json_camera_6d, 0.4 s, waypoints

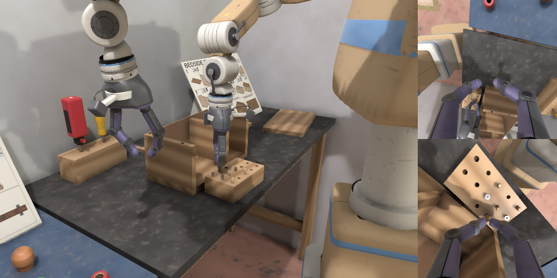R 27 58 841, -1 94 35, 13 35 -93, 3, tips 0 -9 145, 0 10 145. L -126 21 615, 13 86 50, -94 -6 35, 20, tips 0 19 146, 0 -18 147. Base. Camera 430, 0 -93 -36
{"right": {"position": [0.027, 0.058, 0.841], "rotation": [0.991, -0.041, 0.124, 0.131, 0.351, -0.927], "gripper": 0.003, "thumb": [0.000, -0.009, 0.145], "index": [0.000, 0.010, 0.145]}, "left": {"position": [-0.126, 0.021, 0.615], "rotation": [-0.327, 0.514, -0.793, -0.936, -0.057, 0.348], "gripper": 0.020, "thumb": [0.000, 0.019, 0.146], "index": [0.000, -0.018, 0.147]}, "base": [0.000, 0.000, 0.000]}

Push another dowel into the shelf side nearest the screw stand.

{"right": {"position": [-0.006, -0.007, 0.812], "rotation": [0.992, -0.043, 0.122, 0.130, 0.351, -0.928], "gripper": 0.000, "thumb": [0.000, 0.000, 0.141], "index": [0.000, -0.003, 0.139]}, "left": {"position": [-0.127, 0.021, 0.615], "rotation": [-0.327, 0.514, -0.793, -0.936, -0.058, 0.348], "gripper": 0.020, "thumb": [0.000, 0.019, 0.146], "index": [0.000, -0.018, 0.147]}, "base": [0.000, 0.000, 0.000]}
